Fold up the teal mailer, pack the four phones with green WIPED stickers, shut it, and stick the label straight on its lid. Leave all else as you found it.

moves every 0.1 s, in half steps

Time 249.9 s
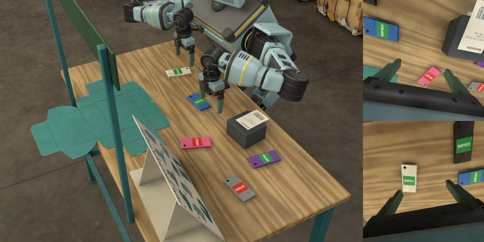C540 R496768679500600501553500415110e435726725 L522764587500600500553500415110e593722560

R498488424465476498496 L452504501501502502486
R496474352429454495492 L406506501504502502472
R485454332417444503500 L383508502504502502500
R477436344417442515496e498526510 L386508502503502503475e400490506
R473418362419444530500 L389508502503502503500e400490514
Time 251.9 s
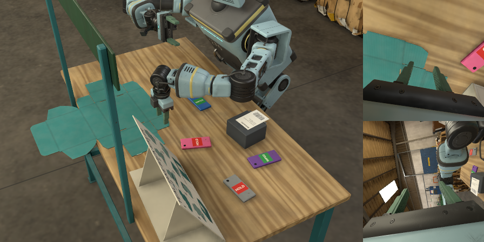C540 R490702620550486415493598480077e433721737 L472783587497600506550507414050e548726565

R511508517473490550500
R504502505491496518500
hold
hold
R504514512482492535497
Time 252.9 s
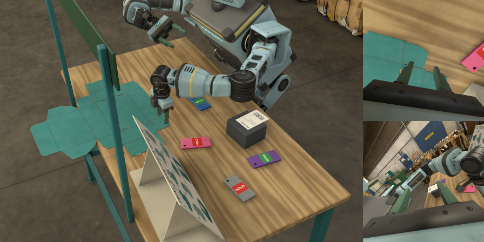C540 R491715630573512432433532434068e433717741 L472783587497600506550507414050e548726565

R460584533470468591500
R448588537475466590497e502486512
R430592541480462590500e503480513
R416590545486458591496e504476512
R398588552495454589500e504478512
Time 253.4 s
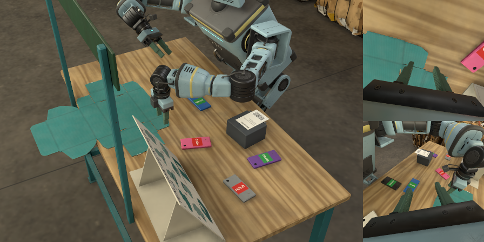C540 R475739640563559449463465414057e434714745 L472783587497600506550507414050e548726565

R380582561502450588496e506474513
R367572574512448585500e506474511
R359560583521448580497e506476511
R352542594532448574500e509470511
R359534596537454565500e509470508
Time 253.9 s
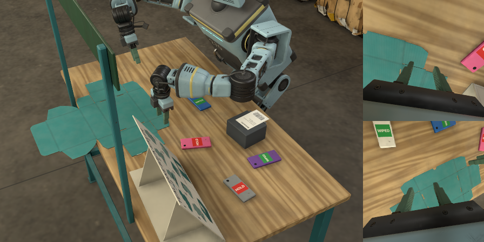C540 R438758662519596481536475410050e435708748 L472783587497600506550507414050e548726565

R413556552526472538500
R467588506
R495608481
R500602477
R501562486
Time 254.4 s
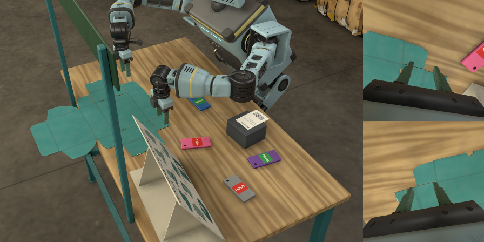C540 R427780666504600494550493414050e433715745 L472783587497600506550507414050e548726565

R502520496
hold
hold
E498502
E487516
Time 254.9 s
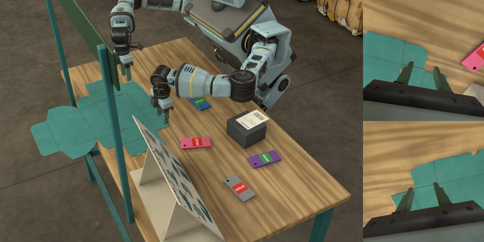C540 R427783665504600494550493413050e433716744 L472783587497600506550507414050e548726565

E469537
E457552
E460548
hold
hold
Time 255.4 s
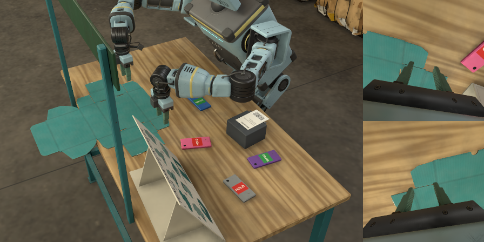C540 R427783665504600494550492413050e433716744 L472783587497600506550507414050e548726565

hold
hold
hold
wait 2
R500534516502502501500e498508512 L493532505500502500500
R498566530e495522522 L487560510502504501500
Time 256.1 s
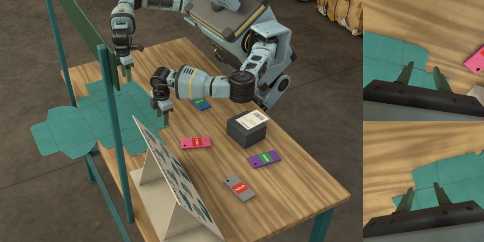C540 R427787667503600494549493413050e433717745 L471787588497600506549507413050e548727566

R499564523500502500500e494526516 L489558509
R500542506e497516503 L495538503
R503524497 L499526504
R504510493 L498512506
R509510484 L493510515
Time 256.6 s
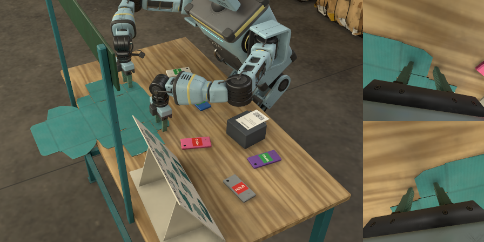C540 R427795669503600495548494412052e432721746 L470794589497600505548506413051e546732566

R512510476 L488510524
R512510479
R506510490
L494508510
hold
hold
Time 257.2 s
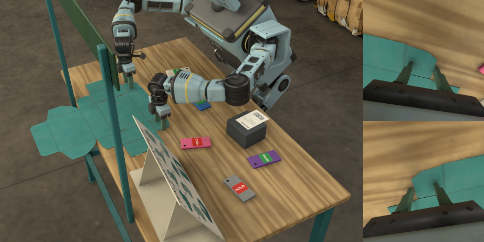C540 R428795667502600495548495413051e432721743 L469794590498600504549505413051e544732567

R508506496 L501506514
R516502503 L509502521
R527502515497498497500 L525502529504498501500
R542502525 L541502538
R551504533498498499500 L555502547504496501500e533498486
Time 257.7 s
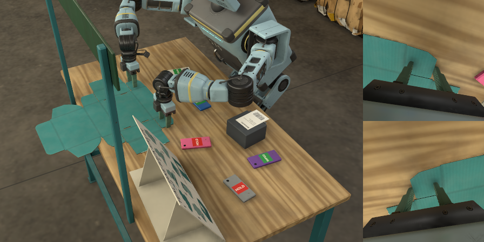C540 R434795671502600494549494413051e432720747 L475794596497600504549505413051e547732566

R555504537498496499500 L561502552504496501500e536496486
R560504540 L565504553504496501500e534498487
R560504540498498496500 L564504552504496498500
R554504535500496494500 L559504548504496498500
R546506529 L550504543
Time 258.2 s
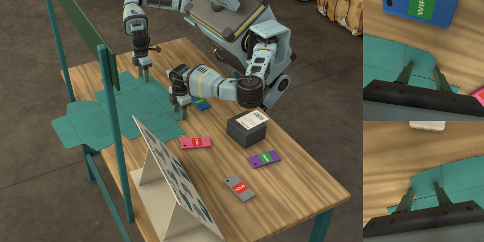C540 R447794681502600494553494415051e433719756 L491794607496600504552506415051e555731563

R534506521 L534504531
R525506514500500497500 L523504522504498498500
R518506507
hold
hold
hold
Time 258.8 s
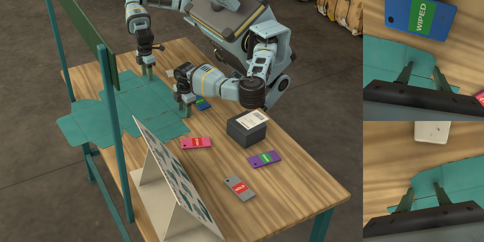C540 R450794683502600494553494415051e433719758 L494794610497600504553505415051e557731562

R500502506498498496500 L501500517504498501500
R497500510 L499498523504496501500
R496494507500498497500 L497492519
R499488502 L497486510
R502482494 L498482506
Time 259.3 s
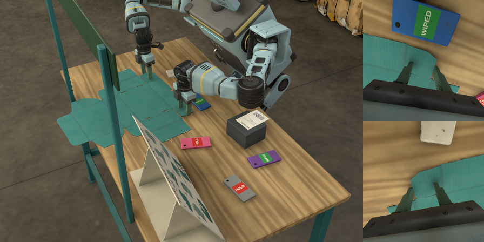C540 R449793685503600495554494416051e433719761 L494793613497600505554506416051e556731562

R504478493e503484497 L498480506
R505476491 L495476509
R508470488497500497500 L491470513
R518456476490500494500 L485456524510500506500e495480503
R527444462481500489500 L476444537518500513500e499480502
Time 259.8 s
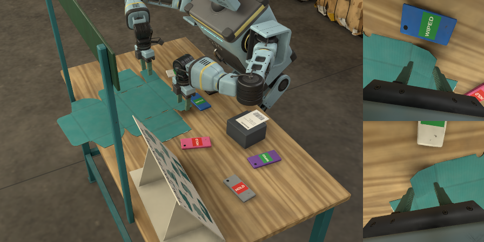C540 R451786683504600493554492416052e434715760 L493785614496600507554508416052e555727563

R535446446473498482500 L466446552527500518500e500494500
R542460438470498480500 L460458563531500519500e493504502
R545484431470498480500 L456484570531502519500
R544510433474500481500 L457508569528502516500
R539540441479500485500e492530469 L462538560521500512500
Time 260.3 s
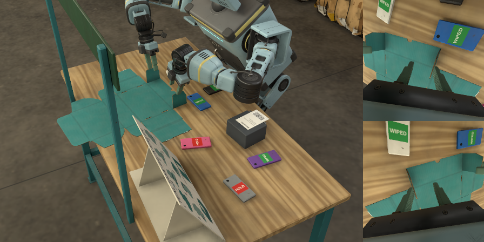C540 R460774667518594470551465421049e434715758 L483773630481594529551535421049e552727564

R533566452485500487500 L469564549516500509500
R525566458485500490500 L472564539515500510500
R519558469487500494500 L480558530513500509500
R511536483 L490536518
R503506497 L499506504502500501500
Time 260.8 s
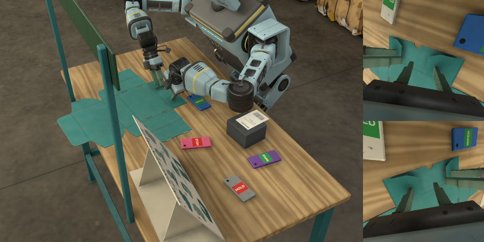C540 R466789658525589461548454426050e432725752 L477788639475589539548546426050e548738566

R492466512506500502500 L508464488494500498500
R481428526512500508500 L516428472488500492500e508444494
R468410531515500510500 L516412456484500491500e510432495
R455418528518500510500e511442512 L507420446483500489500
R429448516518500510500 L481450429483500489500
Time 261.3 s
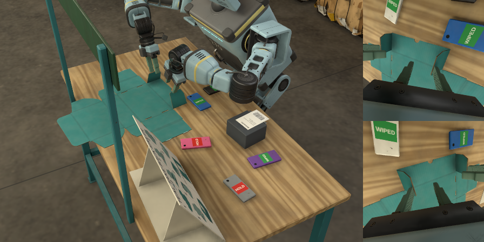C540 R460773664519594470551465421050e434714755 L480772630481593530551536421050e549726565

R407474502515500510500 L460476414483500489500
R399496495513500509500 L453498410485500490500
R397504491513500509500 L450504410487500491500
R398510490513500509500e500500463 L449510409488500492500e474492515
R400514488512500508500e501498456 L447516411487500494500
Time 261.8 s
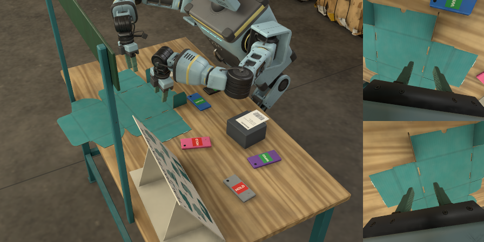C540 R433771663511598483553480418050e434713749 L468770607490598518553521418050e544723568

R399522486511500509500 L445524414487498494500
R402532485511500509500 L444534418490498494500
R406540484509502508500 L445540422490500494500
R412546483508502506500 L449548428488500495500
R434566488506500505500 L462566446491500498500
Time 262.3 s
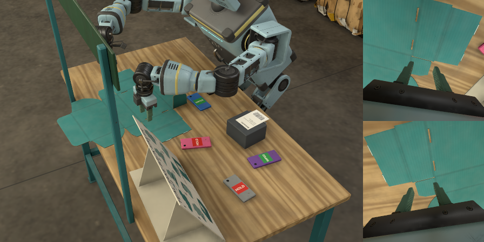C540 R408780659506600492554490416050e434718734 L454779585496600508554509417050e533726574

R460580492 L476580466e480532514
R484568494502500504500 L489568485497500500500
R495546496 L496544499
R501526496 L498526506
R504514493 L496516507
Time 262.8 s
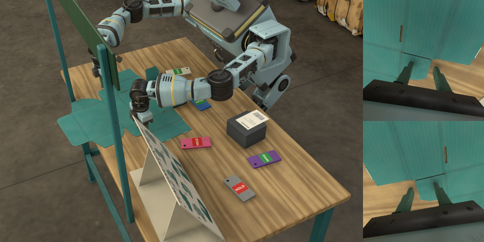C540 R402795658504600494554493416050e434727729 L451794581496600506554507416050e529733577

R509506487 L491506513
R513504482 L486506520
R510504485 L487506518
hold
hold
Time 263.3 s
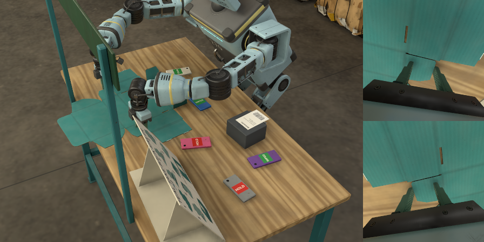C540 R404795655503600495554494416051e435727727 L449794582497600505555505416051e527733578

R504500495 L495502509
R504496495 L494498510
R504490495 L494492510
R505484494 L495484509
R508482491 L495480509
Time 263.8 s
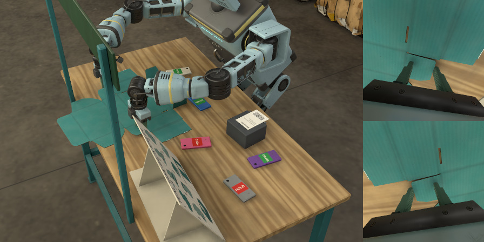C540 R404793656503600495554494416051e435726727 L449792583497600505555506416051e527732578

R508480488 L495480509
R509476487 L492476512
R511470483495498496500 L490470518
R519456474488498492500e501480498 L484456528512500508500
R528446461482500487500e503480500 L475446542521502512500
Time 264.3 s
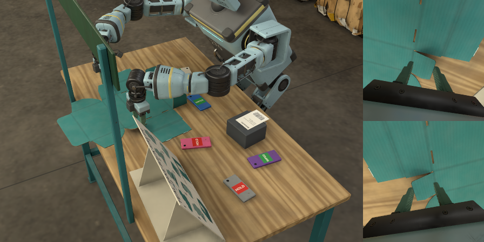C540 R406784653505599491554490416052e435722727 L447783586494599509555511417051e527729579

R538448446475498484500e502492501 L466448555527502518500
R543462437470498480500e500504497 L460462566529502519500
R547486432470498480500 L455484572530500517500
R546510434474500481500 L456508570528500516500e489524509
R541540443480500483500 L462538560524500512500e489534509
